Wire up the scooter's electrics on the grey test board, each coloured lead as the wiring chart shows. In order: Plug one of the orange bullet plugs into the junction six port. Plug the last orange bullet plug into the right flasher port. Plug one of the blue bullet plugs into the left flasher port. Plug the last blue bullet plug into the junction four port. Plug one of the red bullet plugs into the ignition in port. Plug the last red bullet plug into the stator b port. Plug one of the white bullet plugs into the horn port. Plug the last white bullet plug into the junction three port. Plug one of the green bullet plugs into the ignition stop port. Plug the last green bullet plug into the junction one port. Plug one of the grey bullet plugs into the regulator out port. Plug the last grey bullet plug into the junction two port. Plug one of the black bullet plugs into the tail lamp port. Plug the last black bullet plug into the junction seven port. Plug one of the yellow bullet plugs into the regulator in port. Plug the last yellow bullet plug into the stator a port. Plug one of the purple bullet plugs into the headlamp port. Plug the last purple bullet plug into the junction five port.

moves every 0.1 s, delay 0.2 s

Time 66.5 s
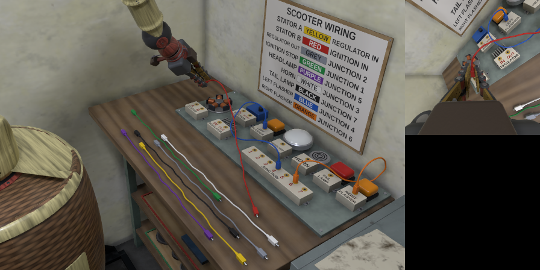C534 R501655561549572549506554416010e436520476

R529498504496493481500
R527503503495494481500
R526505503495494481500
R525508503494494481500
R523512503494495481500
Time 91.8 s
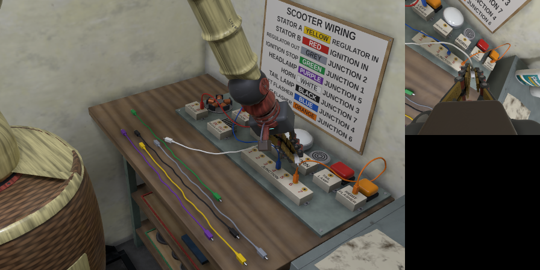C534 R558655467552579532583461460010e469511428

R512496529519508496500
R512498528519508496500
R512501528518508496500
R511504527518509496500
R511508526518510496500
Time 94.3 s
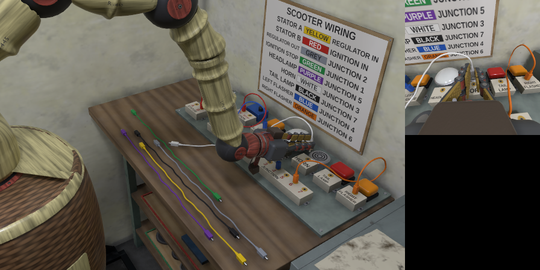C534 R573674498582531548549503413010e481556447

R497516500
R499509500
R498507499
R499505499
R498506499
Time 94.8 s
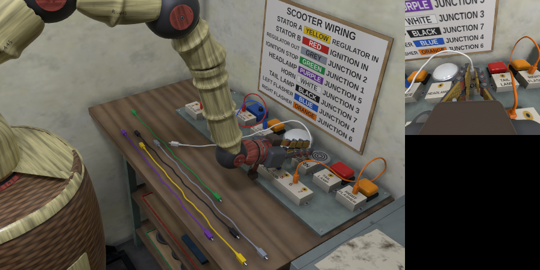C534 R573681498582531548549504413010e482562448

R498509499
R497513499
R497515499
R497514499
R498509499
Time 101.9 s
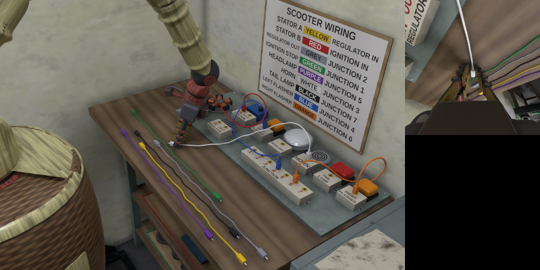C534 R478694531469594514481508402021e458544476

R500501498500500500479
hold
R500501498
hold
hold
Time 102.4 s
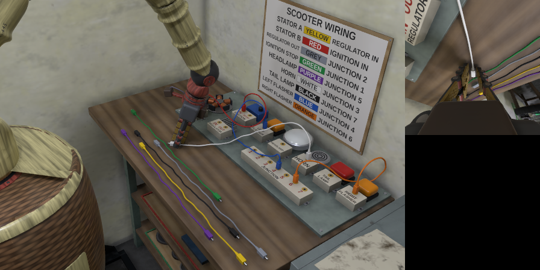C534 R478694531469594515481509402020e458544476

hold
hold
hold
hold
hold
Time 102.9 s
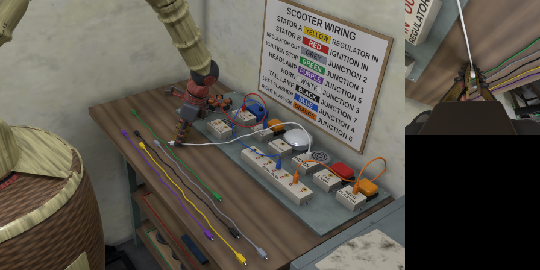C534 R478694531469594515481509402011e458544476

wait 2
R500490494502501499500
R502478491505501498500
R505468490510500493500
R507467488512498489500
R510471485511496485500
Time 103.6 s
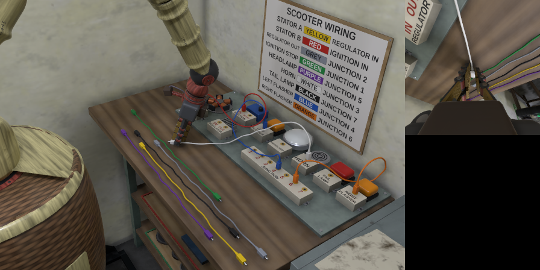C534 R479689530472594520480515403011e456536471

R513474485507494484500
R515477486504493483500
R517479487501492481500
R518481486499492481500
R519482486497493481500
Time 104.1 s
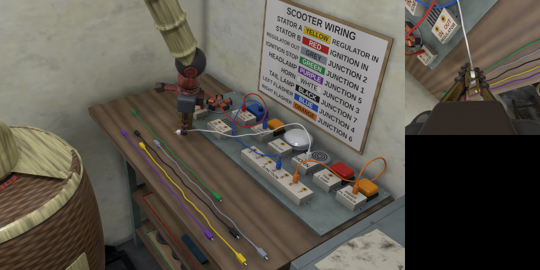C534 R485676523496594533496533406011e448521459

R521483485496493481500
R522485484495494481500
R525486484495494481500
R527488483494495481500
R529490481494496480500
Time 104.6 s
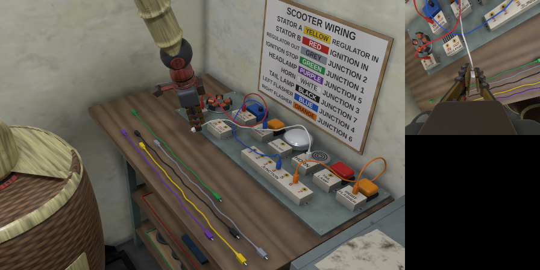C534 R496668515524593529518525405011e444512458

R530492479495497480500
R532493478496498479500
R534494477498498479500
R537497478500498479500
R538500480502497480500
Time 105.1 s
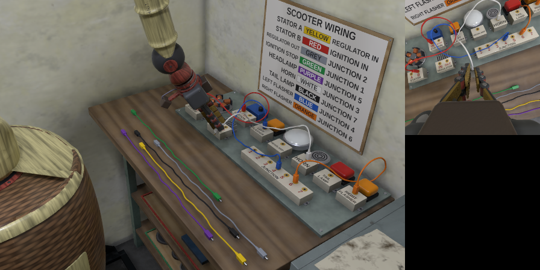C534 R512663506553582524530508405011e450510462

R538504481504497480500
R537506483506495481500
R534509485509493482500
R530511488510491484500
R525515491511490485500
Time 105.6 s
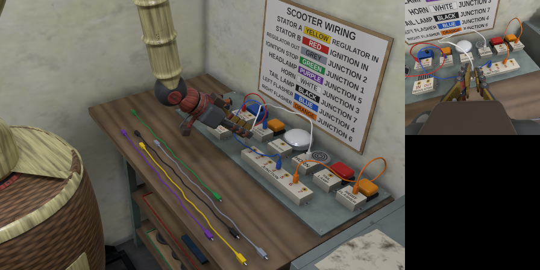C534 R532665496575558532538501407010e462526457

R521516495510489486500
R514516498508491489500
R509513501505494493500
R503507502503498496500
Re499510498
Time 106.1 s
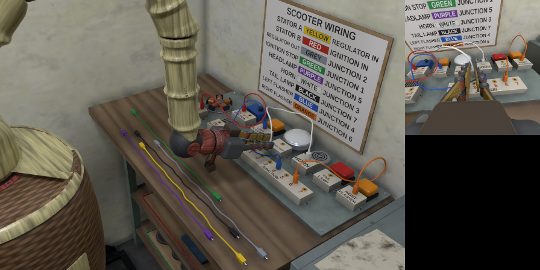C534 R544672493579533551553504415010e476548450

hold
R499499500
hold
hold
hold
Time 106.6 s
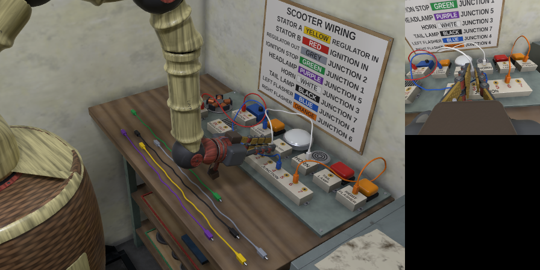C534 R545674493580530552554505416010e476550450

hold
hold
hold
hold
R502498502499499499500
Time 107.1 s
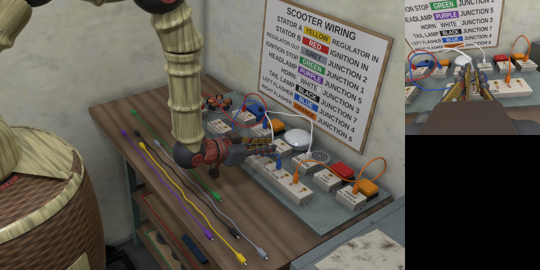C534 R545674494580530552554505416010e476550450

R504499505497499498500
R504504505
R501509502
R498512499
R496510498
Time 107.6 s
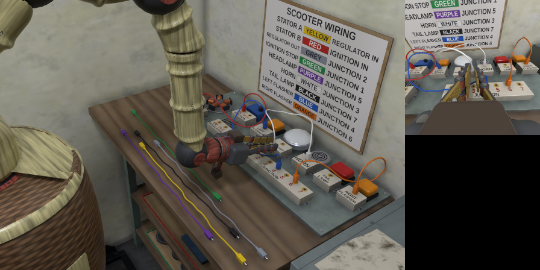C534 R547675495580531552554502416010e476552450

R493507497
R491503496
R494501497
R497500499
R499502500
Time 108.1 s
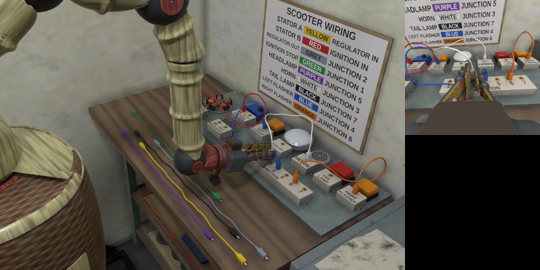C534 R544680494580531552554502416010e477556451

R499503500
R499505499
R498508499
R498510498
R497512498
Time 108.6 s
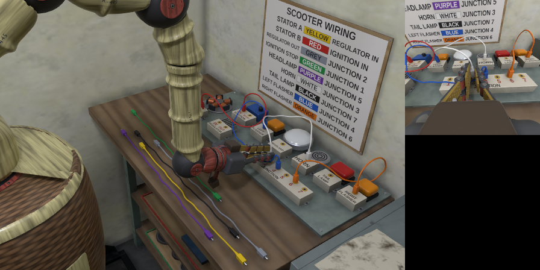C534 R544682494580530552555502416011e477558451

R497511498
R498508499
R498501499
R499496500
R499495500
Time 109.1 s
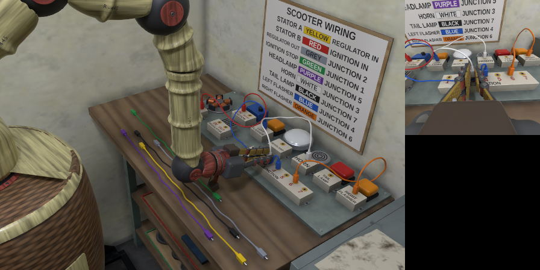C534 R544683494580529552554502416010e477560451

hold
hold
hold
R499498499
R499500499500500499510
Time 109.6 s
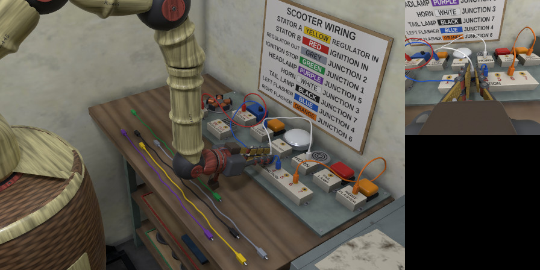C534 R545683494579531552554502416010e477558451

hold
hold
hold
R498500500
hold
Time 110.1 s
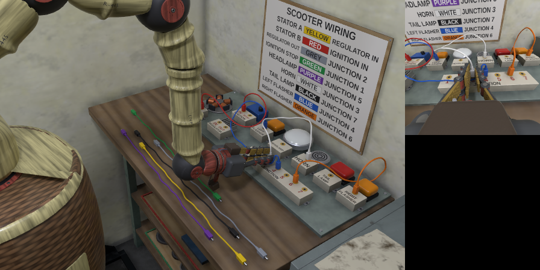C534 R545684494580531552554501416018e477559451

R496498498
R485491491499500503500
R473483484497500506500
R471479482493496508500
R476480485490491509500
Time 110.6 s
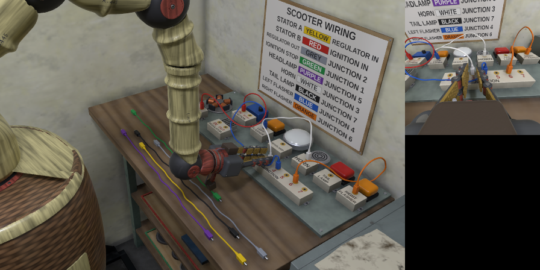C534 R539681491578535551554502416021e476553450

R482480488489487510500
R483481489489486510500
R482482490488486510500
R482482491487486509500
R482482493486486508500
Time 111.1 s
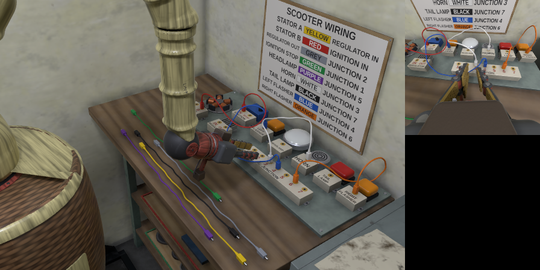C534 R529672484560557557570497429021e473529438

R482484493486486506500
R483486494485486505500
R483489495484487504500
R485491497483488502500
R485494498483488501500
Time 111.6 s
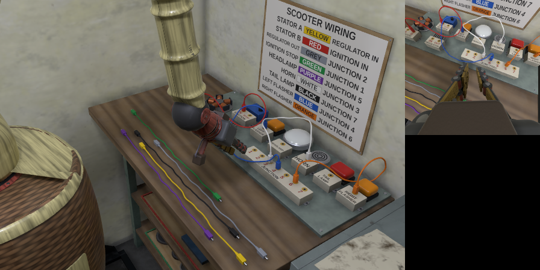C534 R520665481540576552585490449021e466512434

R486496499483488501500
R487498500483488500500
R487500500483488499500
R488501501483487498500
R488503501483487498500
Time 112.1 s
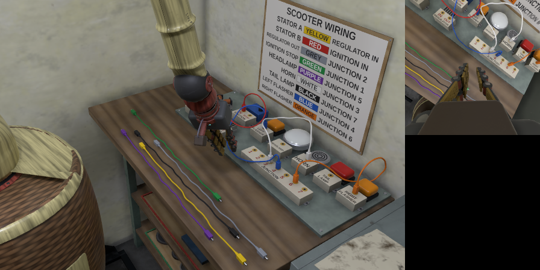C534 R513664480530589534594478473021e459505439

R488505501484488498500
R489505501484488498500
R490506501484487498500
R491507501484487498500
R491508501485487499500
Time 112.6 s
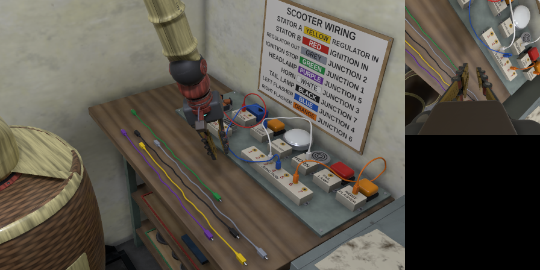C534 R508667481528595514596471503021e450508444

R491508502485487499500
R492510501485487500500
R492511501484487502500
R492511501485487503500
R493513500485488505500
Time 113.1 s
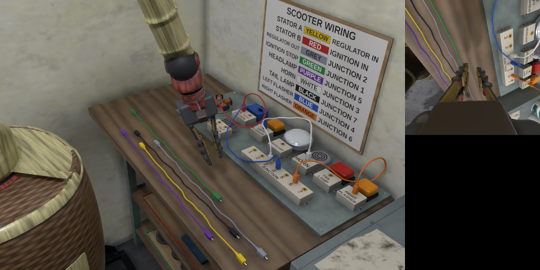C534 R504673482527596494591477533021e448514453

R494514499485489506500
R495515499486490509500
R495516499487492511500
R496516497490495510500
R497513497494497507500
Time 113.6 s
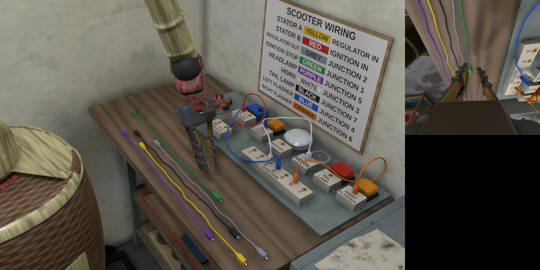C534 R501681482517595473585500553021e454523465

R498507497498499504500
hold
hold
hold
hold
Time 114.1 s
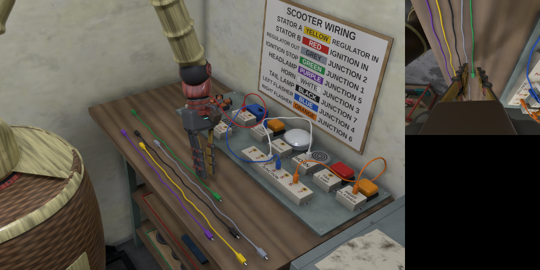C534 R500685481511594468583509555021e457528468

R511509486498500502500
R520519473497500504500
R518522472
R510517483500499501500
R501511492
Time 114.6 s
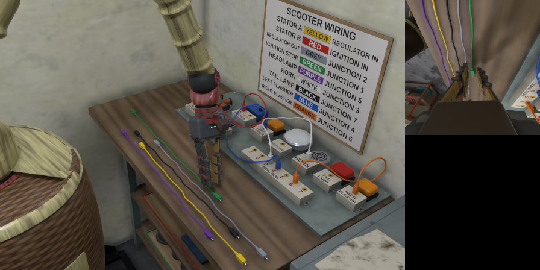C534 R506691474507594466583514555021e464534465

R497508497
R497504499
R498503499500500500479
hold
R498503499
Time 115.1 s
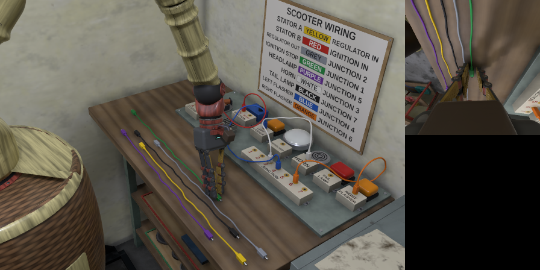C534 R507694472507594466582514556020e465537465

hold
hold
hold
hold
hold
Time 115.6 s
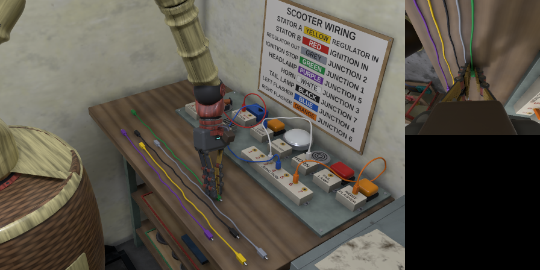C534 R506694471506594465582515556011e465537465

hold
hold
R502492504502501495500
R503481507504503492500
R503473509506505489500
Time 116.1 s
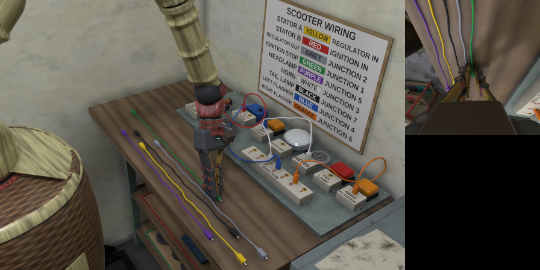C534 R507694472508594466582514555011e465536465

R502471510508507487500
R502472512511509487500
R504474514513510489500
R505476515513511491500
R506478517514511492500
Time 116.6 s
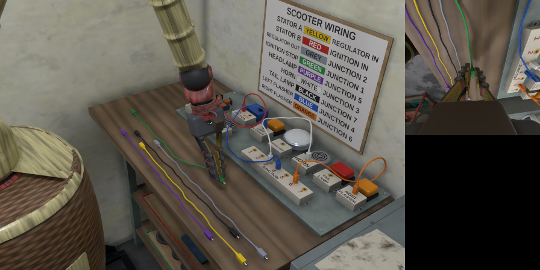C534 R509681478524595479589487544011e455523460

R506479519515511494500
R506479519515511495500
R507480520516512496500
R507481521516512497500
R508482522516511499500
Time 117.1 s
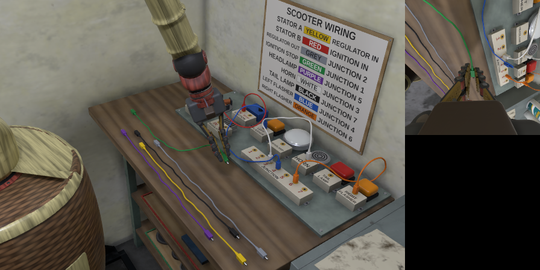C534 R512671488532595498593469519011e449516453

R508482523516511500500
R508483525517511500500
R508484526517510500500
R509484528518510501500
R509485529518509501500
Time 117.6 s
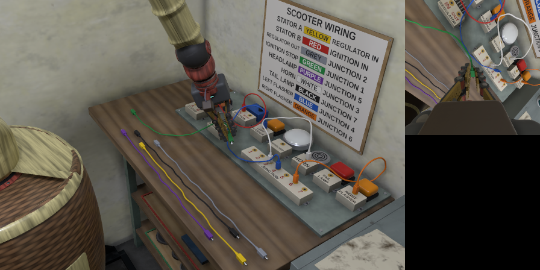C534 R517662501535592519594466490011e447512450

R510486531518509501500
R509488531518508502500
R509489533518508502500
R510491534518508501500
R510492535519508500500
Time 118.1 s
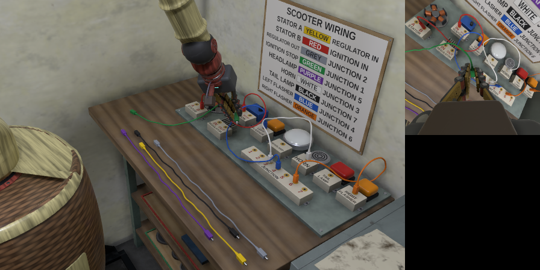C534 R522656517537584541591476466011e453509454

R510493536519508499500
R510496537519508498500
R510500537518508498500
R510503536518509497500
R509507535517510495500
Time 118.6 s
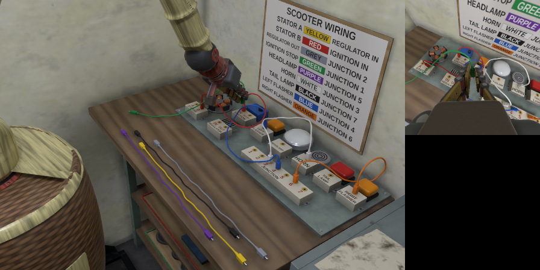C534 R528654536546567559584490447011e456518459

R508510533516512494500
R507514530514513494500
R506517526513514493500
R505521522512515493500
R503525517512515493500
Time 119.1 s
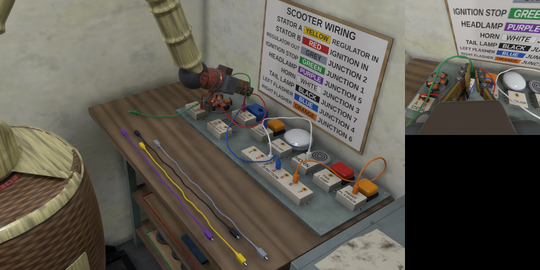C534 R534660553564545562570500429011e455537472

R502526513511515494500
R501526507507511496500
R501521504504506498500
R500512500
hold
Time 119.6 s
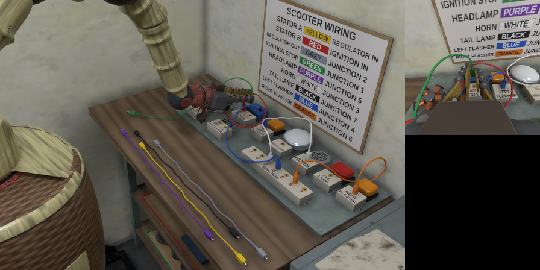C534 R536673560579530553554506416010e451559484

hold
hold
hold
hold
R500507500500500499500
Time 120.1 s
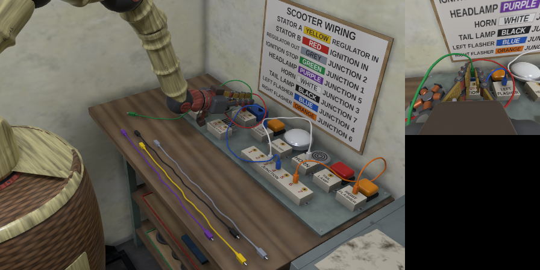C534 R535674560579530553554507416010e451560484

R500515499499500498500
R499517498
R499510499
R500505499
R500504498
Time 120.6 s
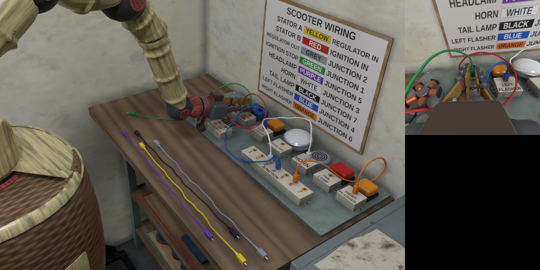C534 R535681560580529553554505416010e452567485

R499507498
R498510498
R498514498
R497516497
R497515497
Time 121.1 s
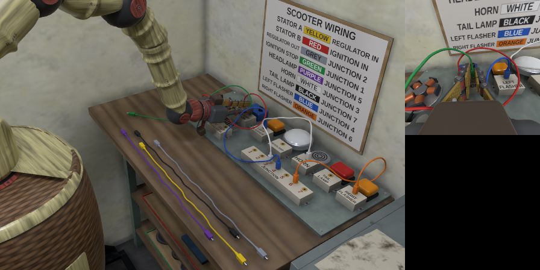C534 R535683560580527553554505416010e452571486

R497510498
R498503498
R499497499
R499496499
R499496499
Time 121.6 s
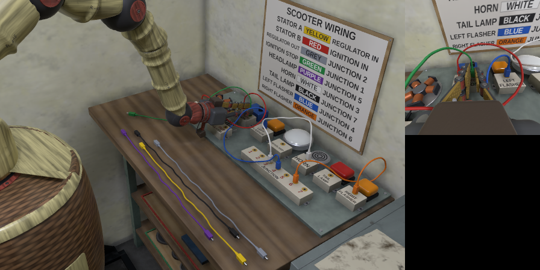C534 R535684560580529553554505416010e452571486

hold
hold
R499498499
R499500499500499500510
R499501499
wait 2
